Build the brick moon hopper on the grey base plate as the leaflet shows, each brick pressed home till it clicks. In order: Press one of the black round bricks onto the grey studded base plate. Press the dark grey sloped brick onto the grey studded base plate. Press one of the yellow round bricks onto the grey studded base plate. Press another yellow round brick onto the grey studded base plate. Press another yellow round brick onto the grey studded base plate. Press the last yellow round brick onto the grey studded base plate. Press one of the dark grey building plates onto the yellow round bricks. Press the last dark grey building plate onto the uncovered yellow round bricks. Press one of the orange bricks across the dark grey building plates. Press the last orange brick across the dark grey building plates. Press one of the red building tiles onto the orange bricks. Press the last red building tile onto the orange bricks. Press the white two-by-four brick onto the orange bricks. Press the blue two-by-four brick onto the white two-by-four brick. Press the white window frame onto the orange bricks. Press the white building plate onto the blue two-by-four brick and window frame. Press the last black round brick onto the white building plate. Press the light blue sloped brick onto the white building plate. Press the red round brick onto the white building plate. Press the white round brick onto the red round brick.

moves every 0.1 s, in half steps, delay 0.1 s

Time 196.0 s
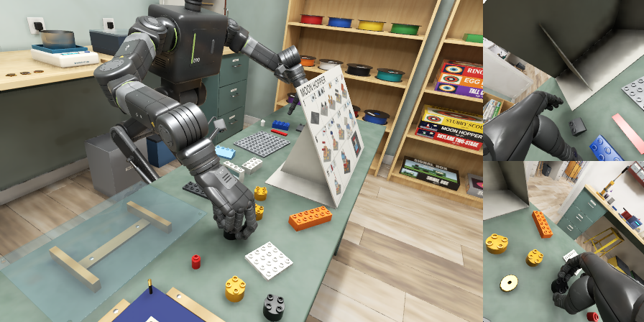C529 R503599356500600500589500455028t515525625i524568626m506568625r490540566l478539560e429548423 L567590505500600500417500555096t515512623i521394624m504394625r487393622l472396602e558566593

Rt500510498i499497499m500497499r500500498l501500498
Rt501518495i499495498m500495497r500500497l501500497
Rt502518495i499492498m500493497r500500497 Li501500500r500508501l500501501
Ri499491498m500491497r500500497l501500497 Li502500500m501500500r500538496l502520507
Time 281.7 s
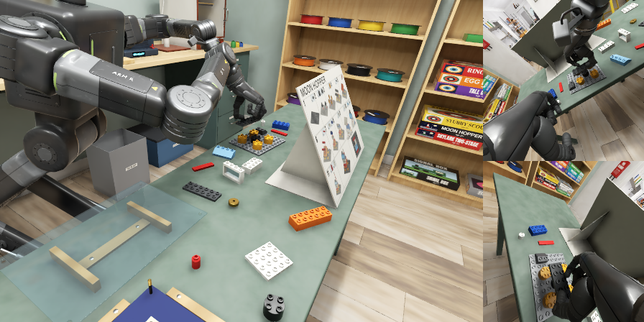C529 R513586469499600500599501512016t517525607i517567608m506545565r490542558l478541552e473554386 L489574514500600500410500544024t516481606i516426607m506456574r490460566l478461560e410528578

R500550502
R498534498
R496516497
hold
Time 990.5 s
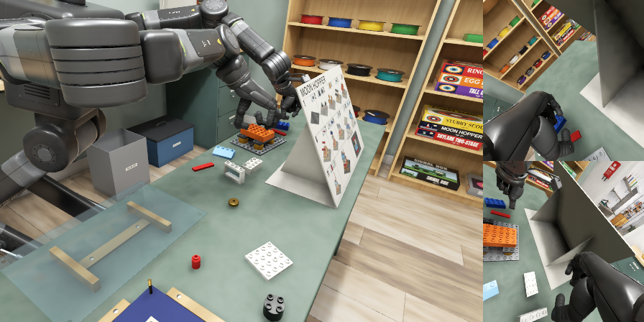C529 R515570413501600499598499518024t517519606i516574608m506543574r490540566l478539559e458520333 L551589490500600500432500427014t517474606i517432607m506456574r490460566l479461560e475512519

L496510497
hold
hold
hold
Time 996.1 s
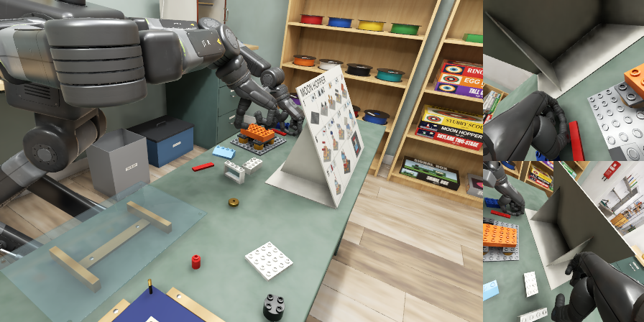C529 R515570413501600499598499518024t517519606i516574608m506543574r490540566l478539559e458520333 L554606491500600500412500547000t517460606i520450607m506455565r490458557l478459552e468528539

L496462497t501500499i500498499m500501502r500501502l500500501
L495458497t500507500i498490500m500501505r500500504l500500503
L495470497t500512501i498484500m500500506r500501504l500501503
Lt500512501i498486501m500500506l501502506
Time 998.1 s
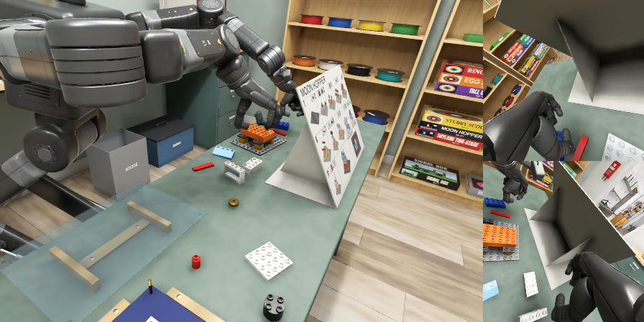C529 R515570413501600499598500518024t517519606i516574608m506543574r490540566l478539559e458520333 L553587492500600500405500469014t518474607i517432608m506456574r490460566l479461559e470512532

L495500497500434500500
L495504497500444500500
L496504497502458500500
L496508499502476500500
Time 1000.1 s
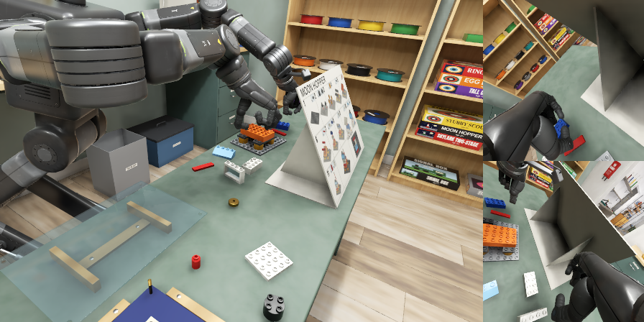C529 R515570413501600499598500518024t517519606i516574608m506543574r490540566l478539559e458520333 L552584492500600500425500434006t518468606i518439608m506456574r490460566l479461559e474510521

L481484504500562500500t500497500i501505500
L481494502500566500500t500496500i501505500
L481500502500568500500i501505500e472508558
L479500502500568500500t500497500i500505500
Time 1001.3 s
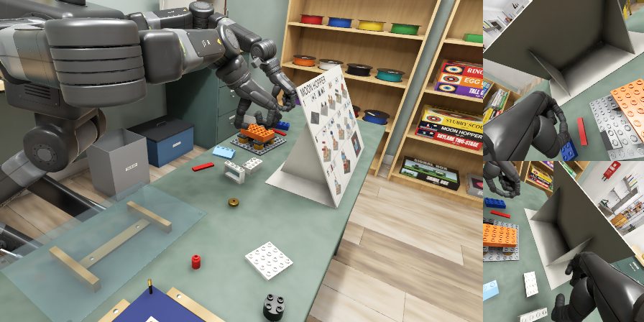C529 R515570413501600499598499518024t517519606i516574608m506543574r490540566l478539559e457520333 L543585494500600500411500545000t517460607i519448608m507456573r490460566l479461559e459514549

L495550497m500500497r500500497l501500497
L495532497m500500497r500499498l500499498
L495514497r500499498l500499498
Lr500499498
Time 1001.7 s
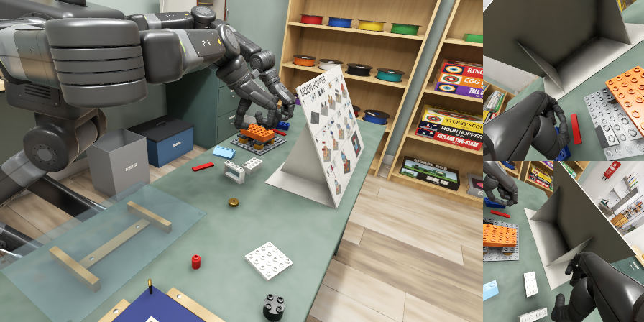C529 R515570413501600499598500518024t517519606i516574608m506543574r490540566l478539559e457520333 L543593494500600500412500547000t517461606i520449608m507456569r490459562l479460556e461518549

Lm500500499
hold
Li500501499
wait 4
L496514497
L496528497
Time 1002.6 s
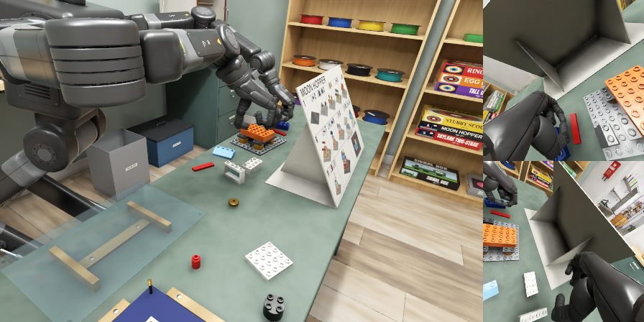C529 R515570413501600499598500518024t517519606i516574608m506543574r490540566l478539559e457520333 L543593494500600500411500547000t517461606i519449608m507456568r490459561l478460555e461519548

L494540499
L494542499
L495538497
L495530497
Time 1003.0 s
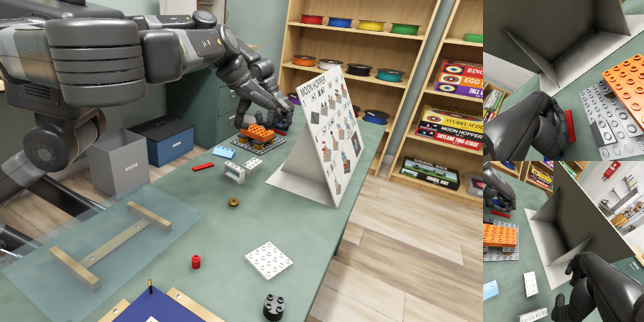C529 R515570413501600499598500518024t517519606i516574608m506543574r490540566l478539559e457520333 L543601494500600500411500547000t517461606i519449608m507456568r490459561l478460555e462522548

L495522497
L496518497e508516491
L501512494e511512486
L508510489t500497499i500502500
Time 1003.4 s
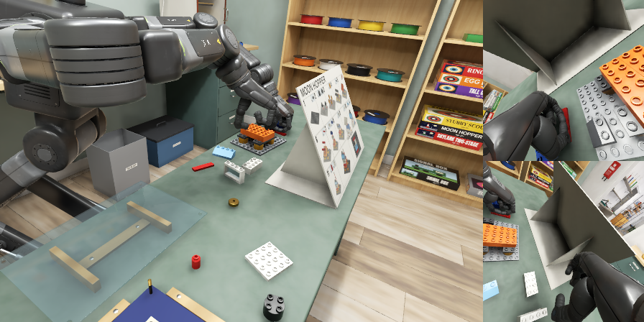C529 R515570413501600499598499518024t517519606i516574608m506543574r490540566l478539559e457520333 L544604494501600499411501547000t517461606i520450606m507456568r490459561l478460555e462524547

L523510484t501496499i500502500m500500499r500500499l500500499
L533510478t501495499i500503500m500500498r500499498l500500498
L528510481m500500497
L517510485r500499498l500499498
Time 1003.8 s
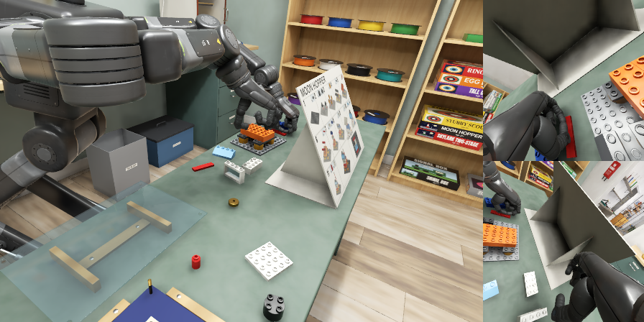C529 R515570413501600499598500518024t517519606i516574608m506543574r490540566l478539559e458520333 L549604491501600499411501547000t517461606i520451607m507456567r490458559l478460554e466525543

L505510493
L499508496
L495498497i501503498m500499499
L495486497t501496499
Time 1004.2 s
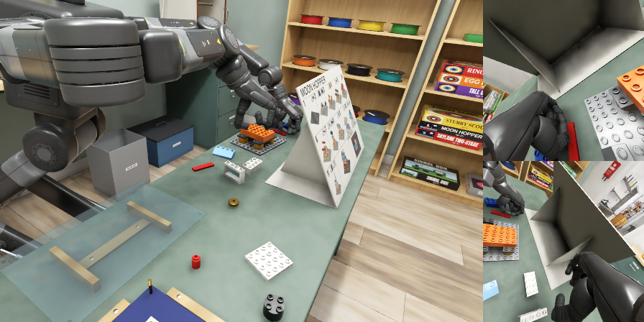C529 R515570413501600499598499518024t517519606i516574608m506543574r490540566l478539559e458520333 L552604490500600499411501546000t517461606i519450607m507456565r490458558l478459552e467527540

L495468497t501500499i500498499m500500502r500501501l501500501
L495456497t500507500i498489500m500501507r500502504l501502503
L495468497t500512501i498484500m500502508r500501503l501502506
L495488497t500512501i498486501m499500507r500503504l500501503
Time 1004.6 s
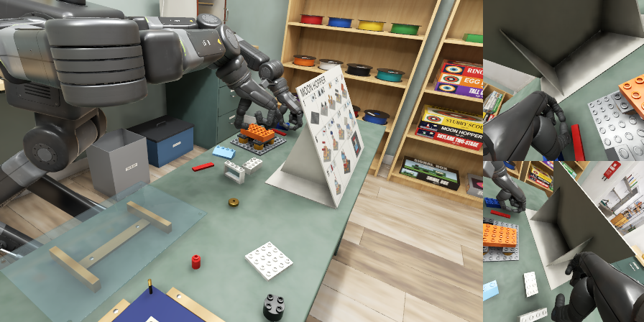C529 R515570413501600499598499518024t517519606i516574608m506543574r490540566l478539559e457520333 L552598490500600500411501547000t518464606i519443607m507456569r490459560l479460554e467524541

Lr500502503l500500502
Lr500501503l500500502
Lm500500501
L495496497e505504493
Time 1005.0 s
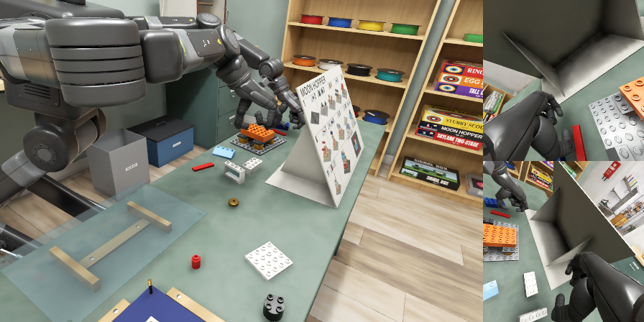C529 R515570413501600499598500518024t517519606i516574608m506543574r490540566l478539559e457520333 L552598490500600500411500547014t518474607i517433608m506456574r490461564l479461558e466524541

L495488497t499500500r500499501l500500501
L496474497500496500500
L495456497500486500500r500499501
L495450497500472500500
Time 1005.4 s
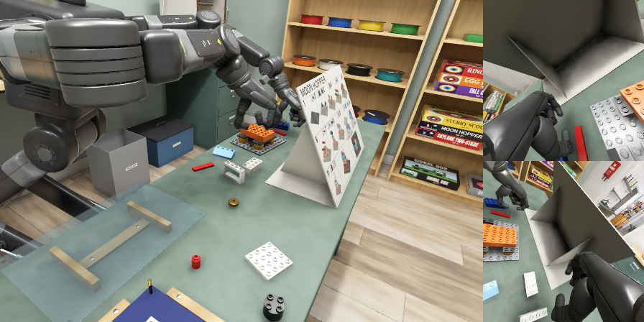C529 R515570413501600499598500518024t517519606i516574608m506543574r490540566l478539559e458520333 L552595490500600499411500545014t517474607i517432608m506456574r490460565l478461559e466521541

L495460497502456500500
L495478497502444500500
L495490497502436500500e513490474
L495498497500432500500
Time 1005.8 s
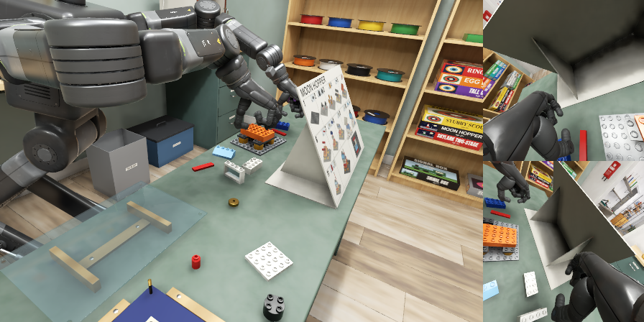C529 R515570413501600499598499518024t517519606i516574608m506543574r490540566l478539559e457520333 L551587490500600500401500515014t517474607i517432608m506456574r490460566l478461559e466513539

L495502497500432500500
L496500497500432500500
L496500497500432500500
L495502497500434500500e525506446
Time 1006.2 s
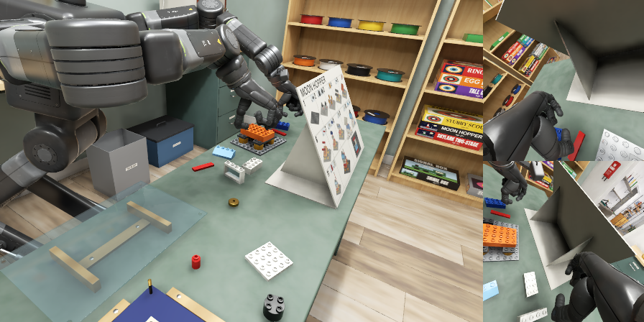C529 R515570413501600499598500518024t517519606i516574608m506543574r490540566l478539559e458520333 L551587490500600500405500468014t517474607i517432608m506456574r490460566l478461559e469512533

L495502497500436500500
L495500497502444500500
L496502497502458500500
L496510499500474500500
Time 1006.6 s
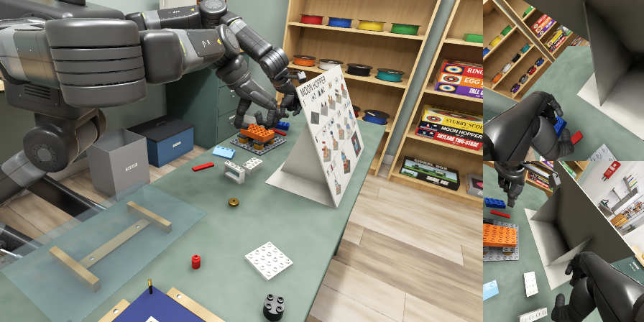C529 R515570413501600499598499518024t517519606i516574608m506543574r490540566l478539559e458520333 L551587490500600500426500433014t517474607i517432608m506456574r490460566l478461559e474512523

L496518499500488500500
L496520499
L496516497
L496510497
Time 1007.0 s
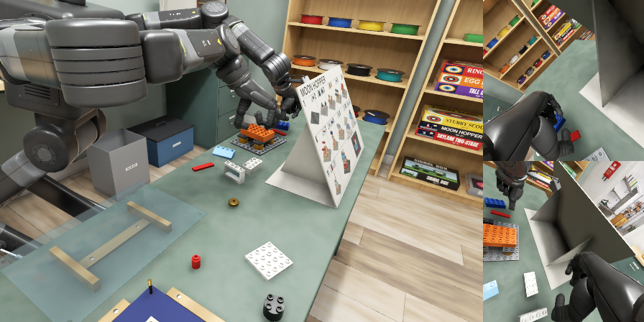C529 R515570413501600499598500518024t517519606i516574608m506543574r490540566l478539559e458520333 L551590490500600500432500427014t517474607i517432608m506456574r490460566l478461559e475514520

hold
hold
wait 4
L496494499t500495500i500505500
L496484499500502500500
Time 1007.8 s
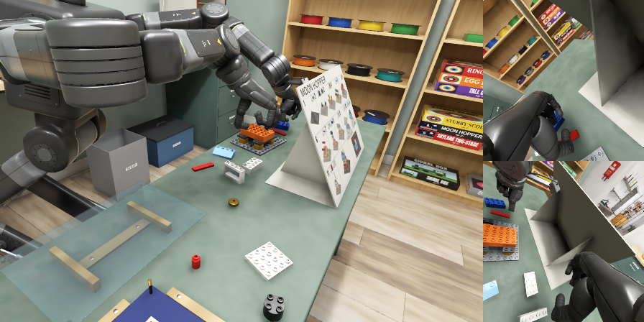C529 R515570413501600499598500518024t517519606i516574608m506543574r490540566l478539559e458520333 L551591490500600500432500427014t517473607i517433608m506456574r490460566l478461559e475515520

L496466499500508500500i501505500e495486507
L494452501500520500500i501505500
L489454502500536500500i501505500
L485470503500552500500t500498500i500505500
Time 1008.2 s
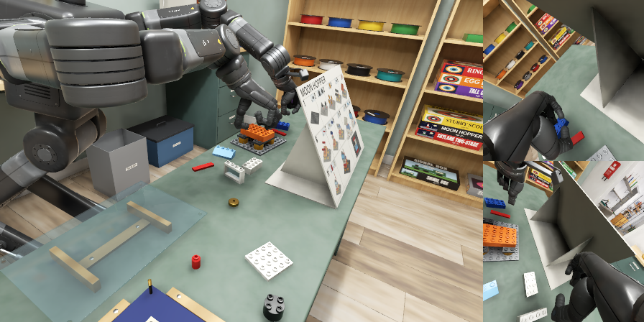C529 R515570413501600499598499518024t517519606i516574608m506543574r490540566l478539559e458520333 L550584490500600500425500434006t517468607i518439608m506456574r490460566l478461559e474511522

L485486505500562500500t500497500i500505500
L485494505500566500500t500496500i500505500e472504562
L485500505500566500500t501496500i501505500e473508556
L483500503500566500500i501505499e473516554
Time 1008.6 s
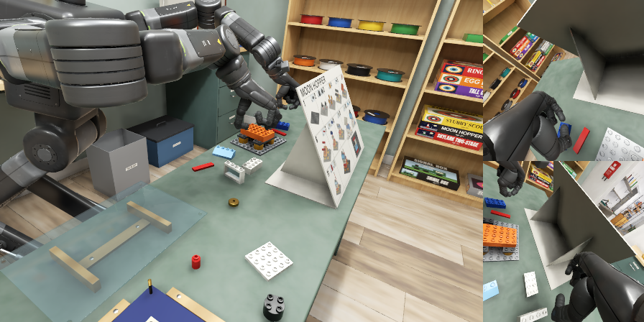C529 R515570413501600499598500518024t517519606i516574608m506543574r490540566l478539559e458520333 L548581492500600500404500471000t517465607i519445608m506457574r490460566l478461559e468508534

L483500505498568500500t500497499e473522552
L485502505498568500500t500497499
L485500505500566498500t500496500
L485506505500560500500t500496500
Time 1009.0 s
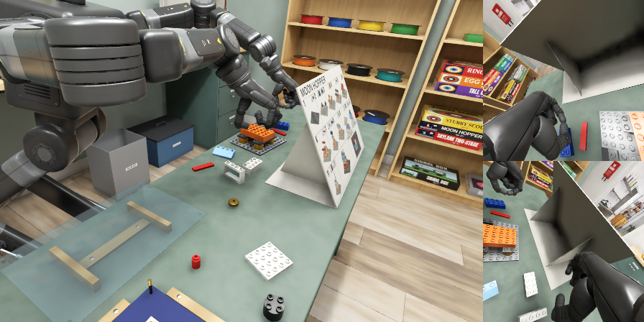C529 R515570413501600499598499518024t517519606i516574608m506543574r490540566l478539559e457520333 L545581493500600500401500517000t518462606i519448608m506457574r490460566l478461559e462510544

L487514502500548500500t500496500
L490528500500534500500t500499499i500503499m500500499
L490548498500518500500t500498498m500500497r500500498l501500498
L494558499500506500500r500500497e511534494
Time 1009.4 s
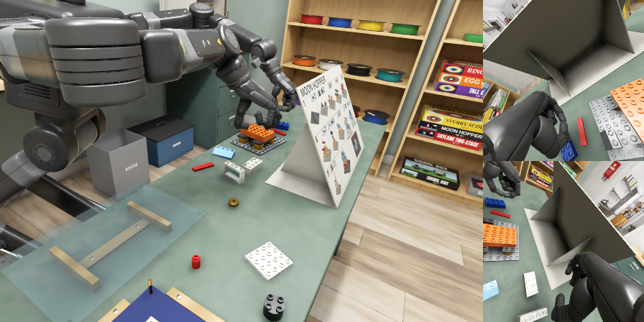C529 R515570413501600499598500518024t517519606i516574608m506543574r490540566l478539559e457520333 L543585494500600500411500546000t517460607i519448608m506456574r490460566l478461559e459515549

L494550499m500500497l500500497
L496530497m500500497r500500497
L496512497m500500497r499499498l500499498
hold
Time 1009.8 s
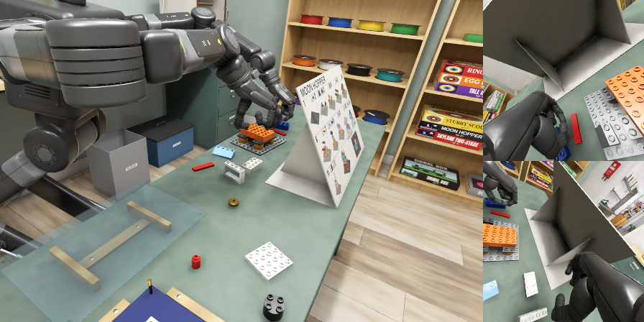C529 R515570413501600499598500518024t517519606i516574608m506543574r490540566l478539559e458520333 L544593494500600500412500547000t517460606i519449608m506456570r491460562l479460556e460519549

Lr500499499
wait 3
Lt501498499
hold
hold
L495514495t500499499
L495528495
L495542497
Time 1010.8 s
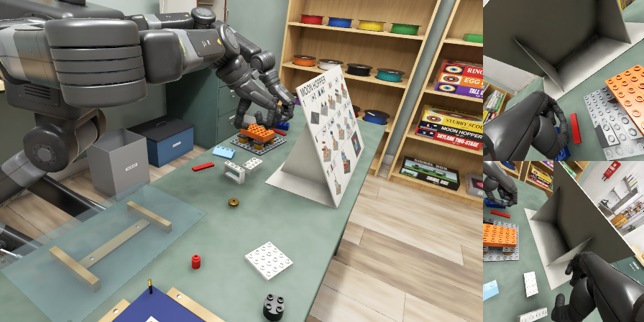C529 R515570413501600499598499518024t517519606i516574608m506543574r490540566l478539559e458520333 L543594494500600500412500547000t518461606i519449608m506456568r490459561l479460555e461520549

L495542497
L495538497
L495528497
L495522497
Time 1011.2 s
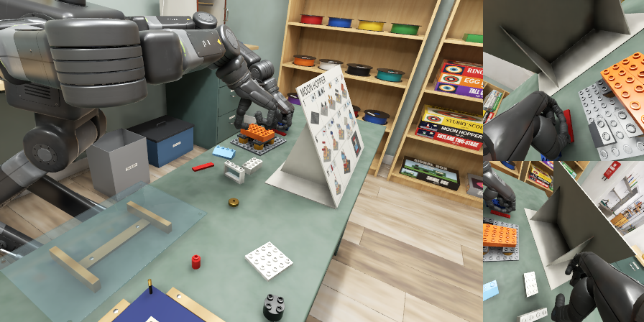C529 R515570413501600499598500518024t517519606i516574608m506543574r490540566l478539559e458520333 L543602494500600500412500547000t517461606i519449608m506456568r490459561l479460555e462524548

L495518497
L501512494i500501499
L508512491t501496498i501502499m500500499r500500499l500500499e516512479
L523512484m500499498r499499498l500500498
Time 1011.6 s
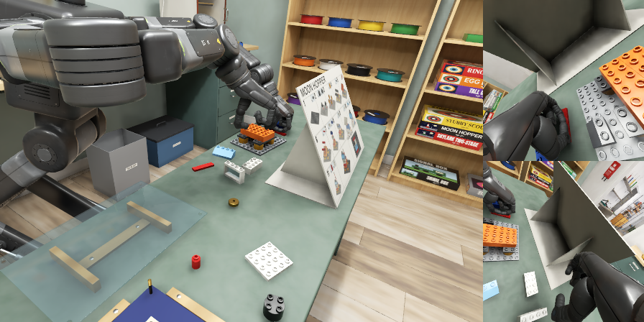C529 R515570413501600499598499518024t517519606i516574608m506543574r490540566l478539559e458520333 L544604494500600499412501547000t517461606i520450606m506456568r490459561l479460555e463525547

L533510478m500500497
L528510481i500502500m500499498r500499498l500499498
L517510487t500495499m500500498
L505510493
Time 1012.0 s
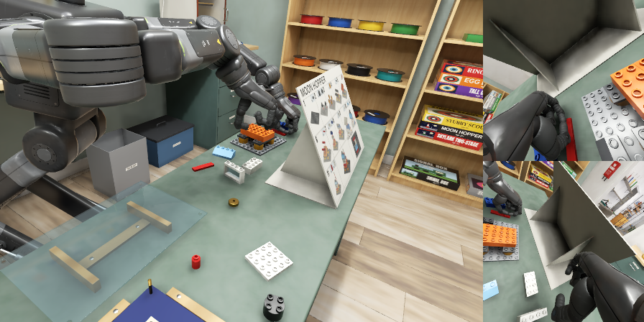C529 R515570413501600499598500518024t517519606i516574608m506543574r490540566l478539559e458520333 L550604491500600499412500547000t518461605i520450606m506456566r490458559l478459553e467527541

L499508496r500500499
L495498497i500503499
L495484497t501496499
L495468497t501500500i499498500m500500502r500501502l501501501
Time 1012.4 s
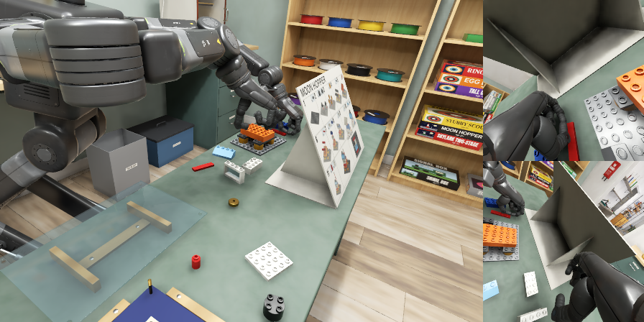C529 R515570413501600499598500518024t517519606i516574608m506543574r490540566l478539559e458520333 L552604490500600500412500547000t517460606i520450607m506456565r490458558l478459552e467527540

L495458497t500507501i498489501r500500504l501503503
L495470497t500512501i498484500m500500506r500501504l501503505
L495486497t499512500i498486500m500500504r500503504l500501506
Lr500502504l500499503
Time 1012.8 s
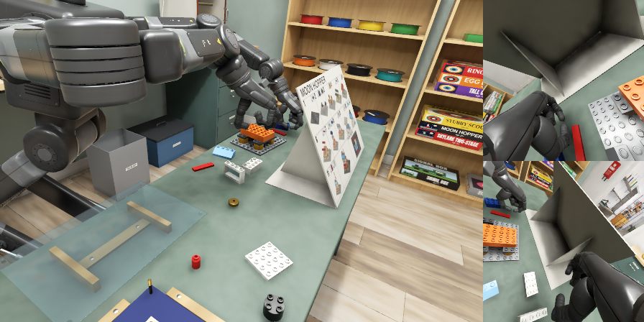C529 R515570413501600499598499518024t517519606i516574608m506543574r490540566l478539559e457520333 L552598490500600500412500547003t517466607i518440608m506456567r490458561l479461555e467524541

Lt500503500m500500505l500499502
hold
L495496497r500499501
L495490497m500500501r500499501
